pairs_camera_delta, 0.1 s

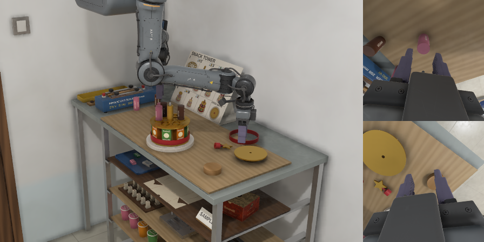R 234 62 1900, -1 92 38, -22 37 -90, 42. L -106 -131 2448, 0 93 38, -9 37 -92, 42. Base. Camera 935, 1 -92 -38

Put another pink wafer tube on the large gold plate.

R: position x=+0 y=+0 z=+0 | L: position x=+0 y=+4 z=+1 rotation rx=+0.3 ry=+0.0 rz=+0.0
